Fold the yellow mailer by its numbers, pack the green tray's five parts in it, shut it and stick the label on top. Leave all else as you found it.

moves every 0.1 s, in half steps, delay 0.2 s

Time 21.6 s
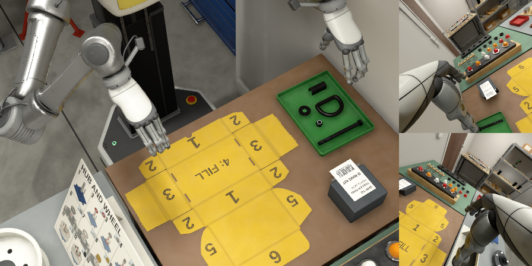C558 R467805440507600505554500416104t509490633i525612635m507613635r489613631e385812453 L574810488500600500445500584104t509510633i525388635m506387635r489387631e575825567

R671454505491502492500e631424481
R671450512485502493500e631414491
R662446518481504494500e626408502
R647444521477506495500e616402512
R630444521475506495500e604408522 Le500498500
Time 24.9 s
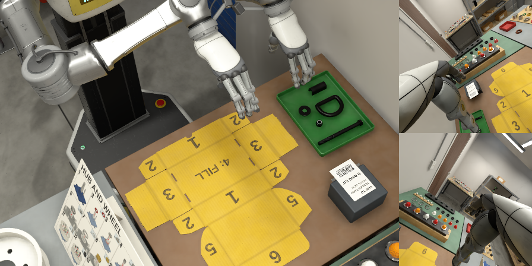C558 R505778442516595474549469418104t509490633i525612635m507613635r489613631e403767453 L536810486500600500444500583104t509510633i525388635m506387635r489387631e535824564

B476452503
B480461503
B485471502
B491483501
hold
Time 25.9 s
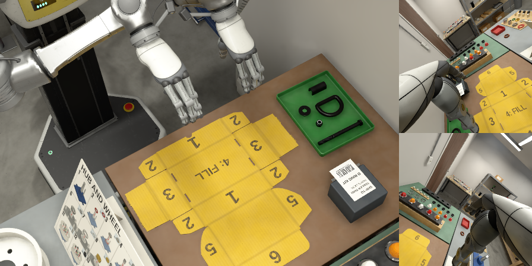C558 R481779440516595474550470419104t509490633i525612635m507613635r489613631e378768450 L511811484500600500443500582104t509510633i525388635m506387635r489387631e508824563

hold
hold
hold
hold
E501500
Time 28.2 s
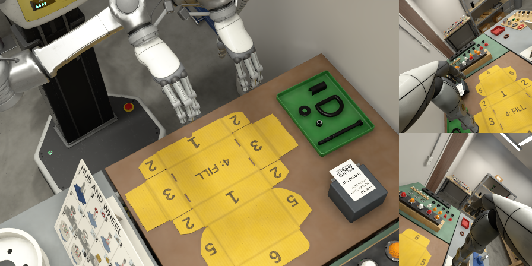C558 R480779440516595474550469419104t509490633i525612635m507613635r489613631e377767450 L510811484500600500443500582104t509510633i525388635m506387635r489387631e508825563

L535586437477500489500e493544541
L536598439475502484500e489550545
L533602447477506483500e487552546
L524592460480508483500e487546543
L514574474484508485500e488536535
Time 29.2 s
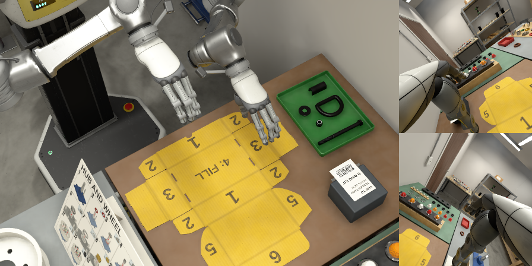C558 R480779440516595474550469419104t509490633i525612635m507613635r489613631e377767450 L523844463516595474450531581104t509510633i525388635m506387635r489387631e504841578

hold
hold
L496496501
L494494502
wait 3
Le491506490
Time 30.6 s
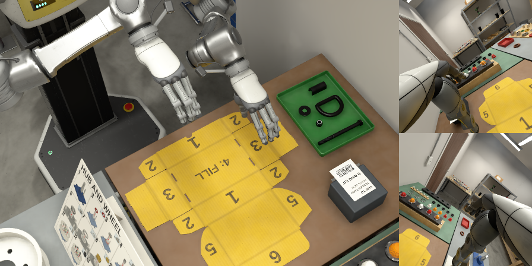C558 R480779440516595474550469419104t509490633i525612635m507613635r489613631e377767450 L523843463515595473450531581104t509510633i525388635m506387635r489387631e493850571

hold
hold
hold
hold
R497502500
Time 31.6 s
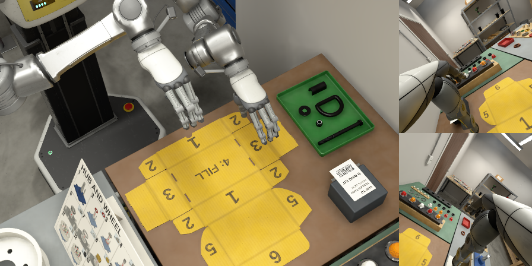C558 R482788439516595474550470419104t509490633i525612635m507613635r489613631e380777450 L522843464516595473450531581104t509510633i525388635m506387635r489387631e489853569

R518658505e512658529
R508660515e509664543
R500652521500502500500e504652553
R496632525e501630555
R493606525500502500500e498602552
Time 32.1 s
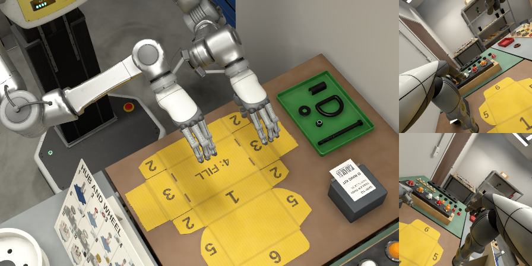C558 R487826441517595474551469419104t509490633i525612635m507613635r489613631e382815458 L523843464516595473450531581104t509510633i525388635m506387635r489387631e489853569

R492572518e498570540
R494538511499502499500e499536523 L497498500
R494512505e502512509
hold
hold
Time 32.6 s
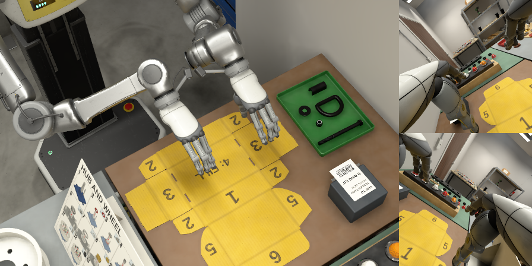C558 R486843445516595474549469419104t509490633i525612635m507613635r489613631e381831466 L523843464516595473450531581104t509510633i525388635m506387635r489387631e489853569

R478526487t500501500i500499500m500499500r500499500 L518526514t500499500i500501500m500501500r500501500
R458556473t501504501i500496501m500495500r500496500 L538556528t501496501i500504501m500505500r500505500
R444574467t501507500i500493500m500492500r500492500 L547574536t501493500i500507500m500508500r500508500
R444570467500500500500t501509500i500491500m500490500r500490500 L546570534t502491500i500509500m500510500r500510500
R445570465t502510500i500490500m500490500r500489500e441530493 L547570536t502490500i500510500m500510500r500510500
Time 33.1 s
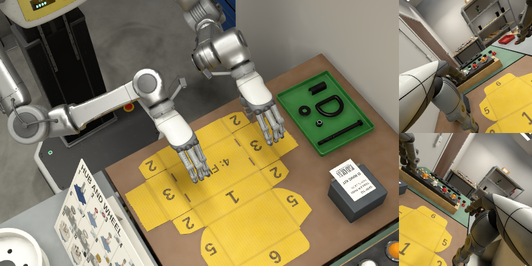C558 R480853440516595474549469419097t509494634i525608636m506608635r489609631e373837465 L529853468516595474450531581097t509506634i525392636m506392635r489392631e489856576

R445570465t502510500i500490500m500490500r500490500e442526492 L549570534500500497500t502490500i500510500m500511500r500510500
R447570467t502511500i500489500m500489500r500490500e444526496 L549572534t502489500i500511500m500511500r500510500
R449568470t500504500i500499500m500499500r500495500e449524500 L545568533t500495500i500501500m500501500r500505500
R467542481500500500500t501519499i500491500m500495500r500495500e470514502 L527540522t501481499i500509500m500505500r500506500
Rt500501500i500498500m500498500r500498500 L509514510t500499500i500502500m500503500r500502500
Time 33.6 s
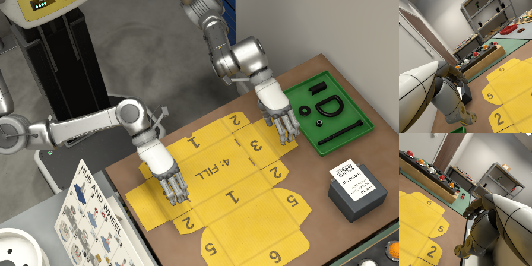C558 R467871431516595474550469419068t512509634i525593636m506593635r489593631e358845464 L542871477516595474451531581067t512490634i525407636m506407635r489407631e489860587

R497498500t500501500i500496500m500495500r500497500 Lt500499500i500504500m500505500r500503500
Rm500497500 Lt499505500
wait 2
L497496500
hold
L497496500
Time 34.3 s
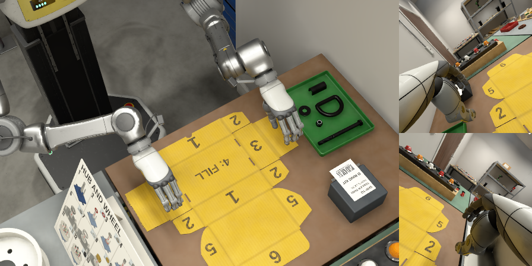C558 R465873430516595474550469419059t512513634i525589636m506589635r489590631e356845464 L543873478517595474451531581059t512487634i525411636m506411635r489410631e488860588

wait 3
R499534487 L509534492
R502572475 L521570484
R502594466 L525592480
R502594466e512514516 L525592480
R501592467e516510515 L525592480
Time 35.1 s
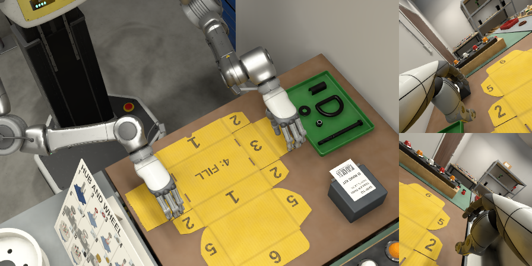C558 R466885426516595474550470419059t512513634i525589636m506589635r489590631e357848467 L547885475516595474451531581059t512487634i525411636m506411635r489410631e487860586

R500588470 L524588482
R501576477 L518574487
R498562483 L512560492
R499544493 L504544496
R496530498 L500530500
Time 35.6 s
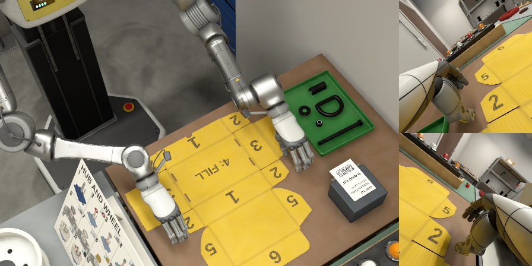C558 R468906419516595474550470419059t512513634i525589636m506589635r489590631e361851472 L553906471516595474451531581059t512487634i525411636m506411635r489411631e485860578

R497514503 L497516503
hold
hold
R500502500t500498500
Lt500502501
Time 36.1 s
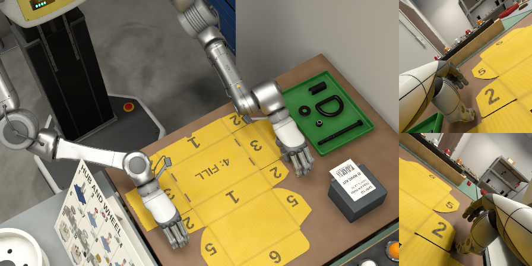C558 R467910419516595474550469419058t513514634i525589636m506589635r489590631e362852473 L553910471517595474451531581059t513486634i525411636m506411635r489411631e484860577

hold
R497502505t500498501 L494502505
R488500540t500497501 L475502535t500502500
R477500576e464526513 L458502567t499503500
R469500592t499494500e458530516 L454500584t499505500
R466500583t499493500 L462500581t499507500
R469502573 L469502573t499506500
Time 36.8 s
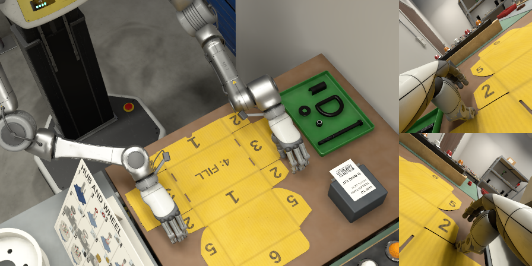C558 R465910428516595474550469419057t513516634i525589636m506589635r489590631e355856475 L548910479517595474451531581056t513484634i525411636m506411635r489411631e480866589

R470502569 L470502569
R472502570t499496500e473522521 L469502570
R470502572e473520521 L470502572
R469502573e473520524 L469502573t499505500
R470502569e477522525 L470502566
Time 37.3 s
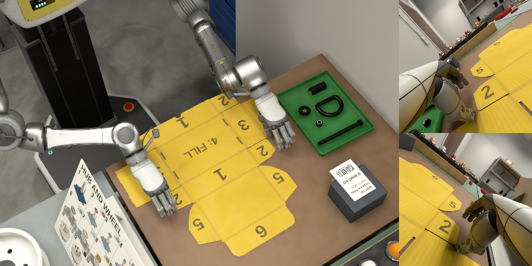C558 R457909446516595474550469419059t512513634i525589636m506589635r489590631e346863480 L540909497517595474451531581059t512486634i525411636m506411635r489411631e474871608

R480502544 L480502544
R492502518
Rt499496499 L497502503
hold
R499498501t499494499i500502500m500503500r500502500 L497498500
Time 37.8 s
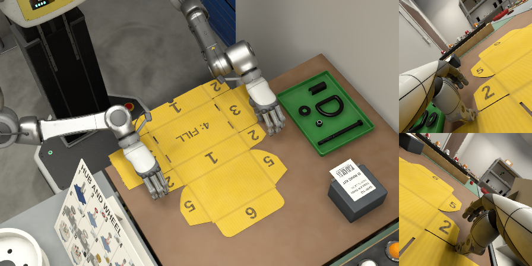C558 R452909457516595474550469419060t512512634i525589636m506589635r489590631e343866484 L535909507517595474451531581060t512488634i525411636m506411635r489411631e471872617

R504472507501500501500t499491500i500506500m500506500r500506500 L498472494
R510446520503498503500t498487500i500509500m500509500r500509500 L498442486500500500500
R515454556507494505500t498488500i500511500m500510500r500510500 L501426477503500503500t500499500
R514482592512492508500i500511500m500511500r500511500e527506519 L503430473507500505500t501497500
R514500610515490511500t499494500i500510500m500511500r500511500 L503442468512500508500t501496500
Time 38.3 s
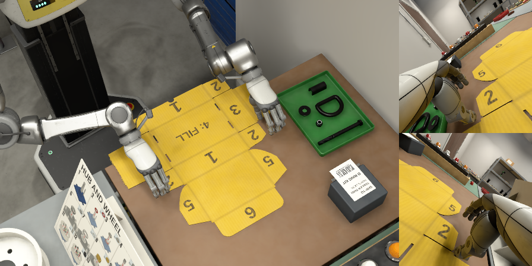C558 R453903460515596475551471419079t510501634i525596636m506596635r489597631e345866484 L535902505516595474451531581064t512491634i525411636m506411635r489411631e475870615

R514502613515490511500t499494500i500509500m500511500r500510500 L504450462516500510500
R514504613515490511500i500507499r500507500 L503458458521500511500
R516504612514490509500e539512541 L503464455523500511500
R516502612514490509500e541510541 L503468455525500513500
R514504610515490511500e541510544 L503466455525500513500
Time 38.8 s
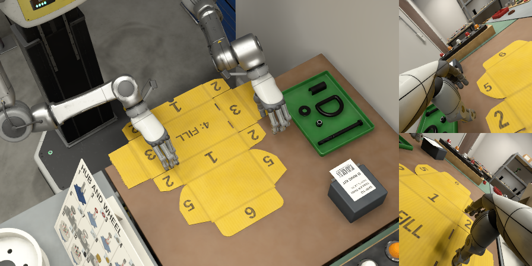C558 R457904488508599488560486421104t509490633i525612635m507612636r489612632e353869494 L537890497508599487449515584060t512487634i525411636m506411635r489411631e487862601

R512510601514492509500e537510545 L503466455523500514500
R510520584511492506500 L503466455523500514500
R505536551 L503468455523500514500
R499546523496498498500 L503470455525500513500
R494538505484500490500 L504478454523500511500
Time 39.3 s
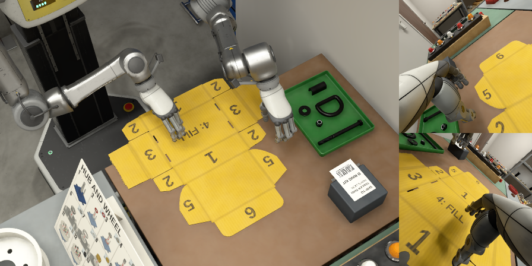C558 R460907514501600499566499425104t509490633i525613635m506612636r489613632e360872505 L538883486495600508448490585060t512487634i525411636m506411635r489411631e497850580

R493522504477500486500 L506488455519500510500
R493512504473500484500 L508506458515502508500
R494512505471500483500e492502499 L514522461510500505500
R494512505471500483500 L517544461504500502500
R494512502475500484500 L516554464
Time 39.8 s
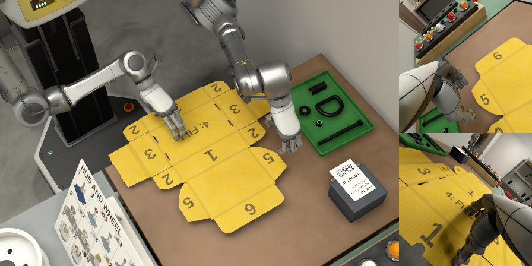C558 R460914515510598482565480427104t509489633i525613635m507613635r489613632e357874507 L540881475485595526451470582060t512487634i525411636m506411635r489411631e498837559

R496510501484500490500 L510540478499500499500
Rt500501500
L497500500
Rt500502500
hold
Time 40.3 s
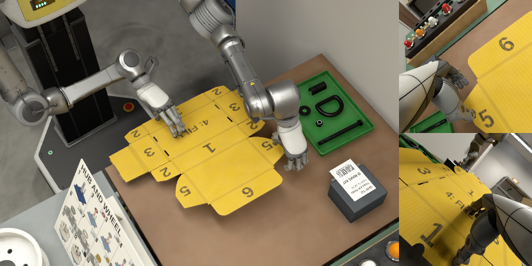C558 R459915515519593468562463431104t509489633i525613635m506613635r489613632e356874508 L544889469484595527451469581060t512487634i525411636m506411635r489411631e496834552

hold
hold
Rt500503501 L497500503
hold
Rt501504501
Rt501505501m500498500 L497496500
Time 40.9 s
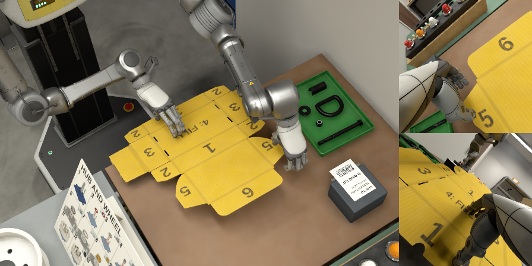C558 R459915515519593468563463431104t509490632i525613635m506613635r489613632e356874508 L544890469484595527451469581060t512487634i525411636m506411635r489411631e496835553

hold
L494506502
Rm500498501 L490522509500502500500
L485528519
Rm500497501 L483520526
L481510530
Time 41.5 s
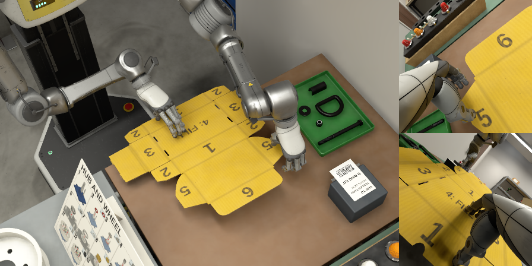C558 R459915515519593468563463431104t509491632i525613635m506614635r489613632e356874508 L542893471484595527451469582060t512487634i525411636m506411635r489411631e495837555

L480506531
R499500499505500503500 L483500526
R500498497515500508500 L491492514
R500496497523502511500m501496501 L495486507
R500496497526502514500 L496482504
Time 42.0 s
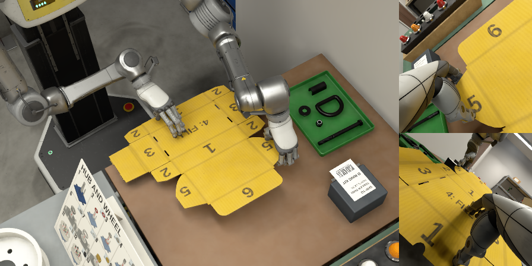C558 R459915516517594472563468430104t509491633i525613635m506614635r489613632e356874508 L538895477485595526451469582060t512487634i525410636m506411635r489411631e495843563

R500496497529502517500e514494495 L494482508500502500500i500501500
R502496496530500519500m501495502 L492482512499504499500
R503496495531500520500t500501500m501494502 L489484518496506498500i500502500
R502498493533500522500t500499500m501493502 L489484521496506498500
R500500494529500517500t499496500m502493502 L487472528493510498500
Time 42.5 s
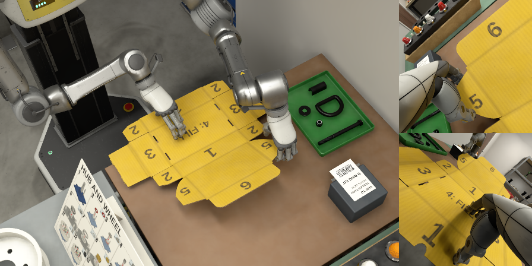C558 R460913516503600493565493424104t509494633i525613635m506615635r489613632e359873507 L537891479486596526453471583060t512487634i525410636m506411635r489411631e496845567

L480452541490516495500i501502499
Rm502493503 L472438556483522493500i501503499e520516583
L468438566483526493500e520516592
L466446570483528496500
Rm502493502 L467456572483530496500
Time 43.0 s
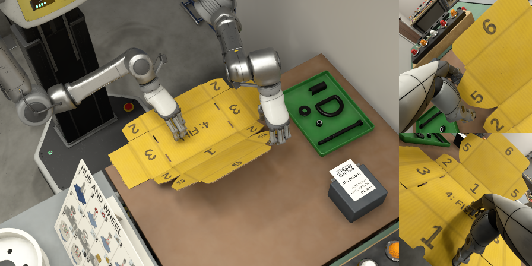C558 R460911515497600503565504424104t509490633i525613635m506614635r489613632e361872507 L533879490495598517465483592060t512487634i525411635m506411635r489411631e499849585

R496512501m502492502 L467466574485532498500i500503501
L464474577486532499500
Rm502492502 L464482580484532500500
L464488580484532500500
L464496580486532502500
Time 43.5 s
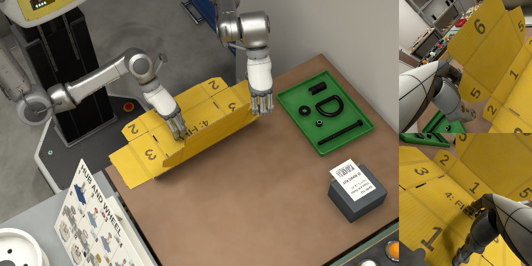C558 R460911515497600502565504424104t509490633i525613635m507612635r489613632e361873507 L524871509501600502490498599059t512487634i525413635m506411635r489411631e499852610

Rm501495502 L464506580487534503500i501501500
Rm500496502 L464516577487532503500i501500500e473500590
Rm500498502 L466524573487532503500e468500582
Rm499499502 L470528566488530505500e470498572
Rm499500502 L474530561491526505500e473496564
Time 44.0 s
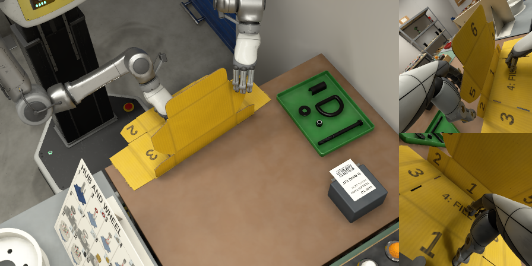C558 R460911516497600503565504424104t509490633i525613635m508609636r489613632e361872507 L515873528499599489519511598059t512487634i525412635m506411635r489411631e492852634

L480524544493518504500i500501500
Rm498501501 L490512522497510503500i499501500
Rm498502501 L505492488503496500500
L519470452511480498500
Rm498503501 L529460427516468497500i500502500
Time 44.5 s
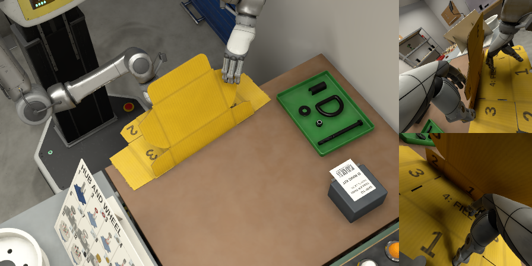C558 R460911516497600503565504425104t509490633i525613635m507610636r489613632e361873507 L511877536495599484530517594060t512487634i525411636m506411635r489411631e488852643

L534464414517464495500
Rm498504501 L535472413516464497500e533502396
Rm498505500 L539478415514466498500e528500393
Rm498506500 L550470427514470498500e532486403
L566450447511474498500
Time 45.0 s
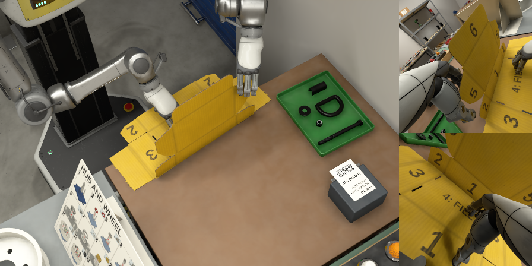C558 R460911516497600503566504425104t509490633i525613635m507610636r489613632e361873507 L521870517499600498502502600059t512487634i525412636m506411635r489411631e498851620

Rm498506500 L561448470506482498500i501500500
Rm498507500 L535468488
Rm498507500 Li500499500
Rm498508500
hold
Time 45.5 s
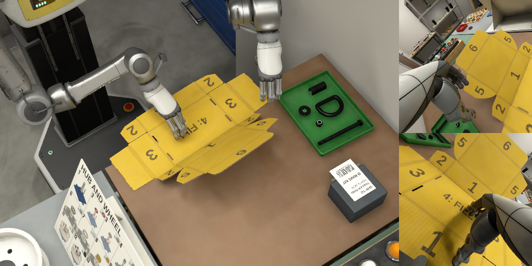C558 R460911516497600503566504425104t509490633i525613635m506611635r489613632e361873507 L532862510500600503489497599059t512487634i525412636m506411635r489411631e505845608

Rm498508501
hold
L500500497
Rm499507500
L499500499
hold
Rm499506500
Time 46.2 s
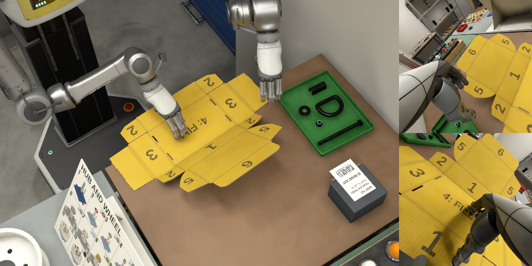C558 R460911516497600503566504425104t509490633i525613635m506613636r489613632e361873507 L532862509500600503489497599059t512487634i525412636m506411635r489411631e505845608

R495508497504498504500t500503501i500498501m500501500r500499500 L493502501501502501500t500499500i500502500m500502500r500502500
R487484503499488499500t501507501i500495501m500495500r500495500 L464522505500514500500t501495500i500505500m500505500r500505500
R478460511491480490500t502510501i500492501m500491500r500492500e473496473 L431542510500530500500t501489499i500506499m500503499
R472458519483484481500t502510500i500490500m500488500r500490500e465502478 L410552516497538500500t500499500i500501500m500501500r500501500
R469474528476494476500t500499500i500496500m500501500r500496500e461508495 L405552520497540500500t500501500i500501500m500501500r500501500
R468490531473500473500t500509500i500495500m500497500r500496500e461512508 L407554518499538501500t500502500
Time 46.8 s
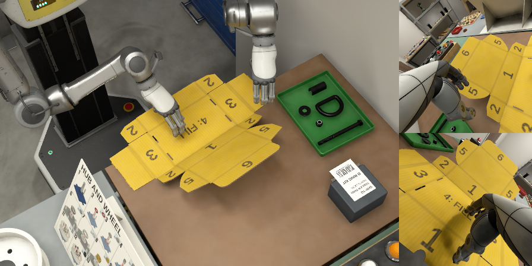C558 R458907517502600497572497431091t510499634i525605636m506607635r489606632e356873503 L524868510500600503503497600048t514480634i525417635m506415635r489415631e501849612

R471492531472500471500t500500499i500501500m500498500r500499500 L411554517499538501500i500501500
R471496528472500471500i500497499r500496500 L411556514499540501500m500501500
R471494528472500471500t500498499m500495500 L411558514499540501500
R470494529472500471500t501515501i500493501r500498500e476506506 L420560512499534501500
R471498531472500471500t500501500i500500501m500499500e481504503 L436566512499528501500
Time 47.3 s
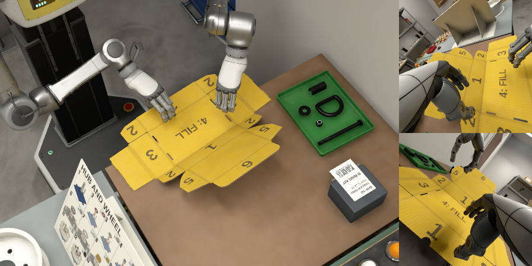C558 R452903523526593474568463436083t511502634i525599635m506602636r489600632e346876506 L501883514501600501537499593049t513482634i525417635m506416635r489415631e495855618

R474508525475500474500t500501500i500499500m500499500 L458574507499518501500
R482522519480500478500t499493499i500502499 L480584504e467528502
R491548508488500487500 L493588501e467528499
R500564494i500502500 L496582501e470524497
R514548477 L499562501
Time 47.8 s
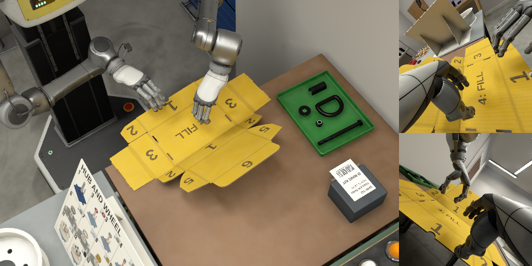C558 R447905528546577456556437447077t511505634i525597635m506599635r489599632e343877508 L489902515500600500552500585049t513482634i525417635m506416635r489415631e487861620

R522518465 L497542500
R519500473 L497520500
Li500499500
L500518503t500499501i500498501
Lm500499501
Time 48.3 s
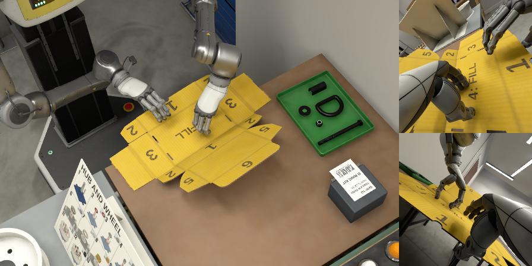C558 R450913523546577456556436447079t511504634i525599636m506598635r489599632e345876506 L489912515501600499552500585049t513483633i525418635m506417635r489415631e485863619

Lm500498501
Li500497501
R500500497
Lt500499500
Li500496500
hold
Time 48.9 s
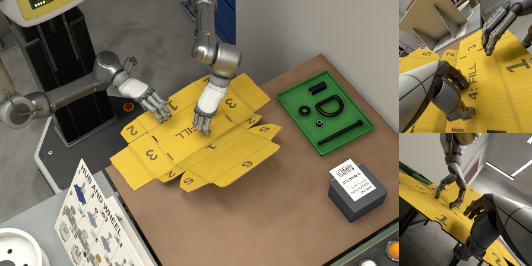C558 R451913523546577456556436447079t511504634i525599636m506598635r489599632e345876506 L489912515500600499552500585049t513482634i525418635m506417635r489415631e485863619

hold
Lt500499501
R503484497501500501500 Li499496501m501498501
R505460493503500503500
R508440488505500506500e506492479 Li499495501
R512434484508500509500e511490477 Lt500499500
R520438474509500510500t500503501e516488475
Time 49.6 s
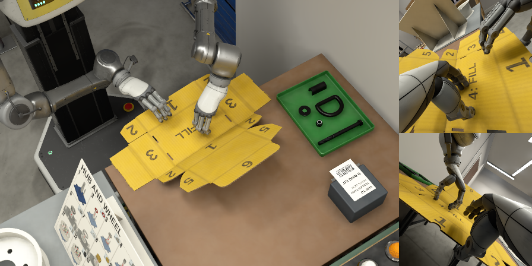C558 R451909522545578457557437446081t511501633i525599636m506598635r489599632e345876504 L489912515501600500552500585049t513482634i525417635m507416635r489415631e485863619

R525446465512500511500e520488477
R531456457513500512500t501505501e523486475
R536468450512500513500t501507501e527484476 Lm500499500
R540482446512500513500t501509501e530482476
R542496445513500512500t502511501e528480475 Li501495500
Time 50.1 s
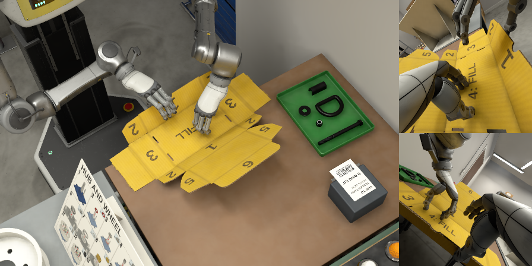C558 R457896514537586465563449441085t510497633i525599636m506598635r489599632e350872498 L489912515501600499552500585049t513481634i524417635m507416635r489415631e485863619

R539510447512500511500t502512501e527482476 Lt500501500
R534522451509500510500t502513501e524484482
R526524463507500507500t502513501e516490488 Li502496501
Rt502513501e509494495 Lm499500501
R491496508497500497500 Li502497501
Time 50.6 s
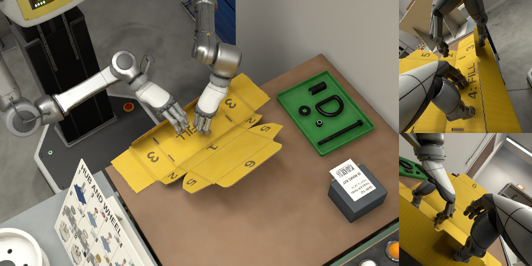C558 R467898502527592474568462437083t510500634i525599636m506598635r489599632e357868493 L489912515501600499552500586049t513481634i524416635m507415635r489415631e485863619

R469478538491500490500t502510500 Lt500502501m499501501
R458458553488500487500t501507500e478516517
R460436554487500488500t501504500e488512513
R471440539491502492500t500501500e498506510
R483466520t500497500 Li501499500
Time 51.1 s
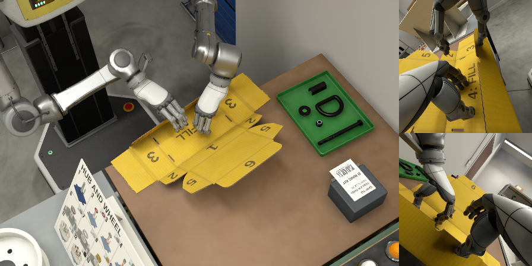C558 R462892508533589469565455439072t512510634i525599636m506598635r489599632e353870495 L489912515501600499552501586050t513482634i525415636m506416636r489415631e485863619

Rt499493500
R499500501500500500500t499493500 Li501501500m501500500
Lt500502500i500501500
Li500502500
hold
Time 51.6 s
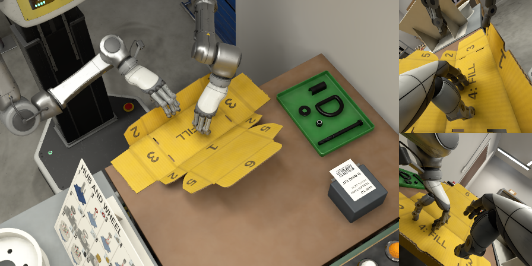C558 R459885512535588467564452440078t511505634i525599636m506598635r489599632e353871496 L489912515501600499552500586051t513482634i526414636m506416635r489415631e485863619

R500502503 Li500503500
Lm500499500
Lt500501501
Li499504500
hold
R495498494501500501500t500501500i500499500m500498500r500499500 Lt500498500i499503500m500501500
R472496466509506508500t501504500i500496500m500495500r500495500 Lt500493499i499505500m500502500
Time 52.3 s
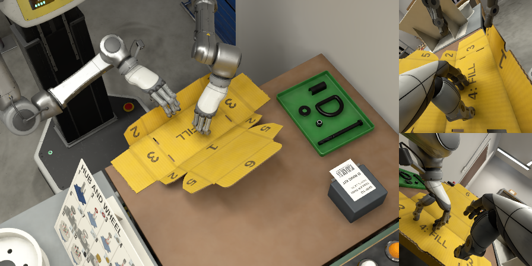C558 R459886512535588467564452440079t511504634i525599636m506598635r489599632e353871497 L489912515501600499552500585051t513482634i525414635m507416635r489415631e485863619

R446494433519510515500t501507500i500492500m500492500r500492500e456494472 Lt501491499i499506500m500503500
R430494415524514521500t502510500i500490500m500490500r500490500e447490461 Lt500491499
R429494411524514521500t502510500i500489500m500494500r500490500e450488461 Lt500493499
R440500411523514523500t501503500i500496500m500495500r500495500e460486463 Lt500494500i499506500m500499500
R459504411521512521500t500503500i500496500m500496500r500496500e474482464 Lt500496500i499505500
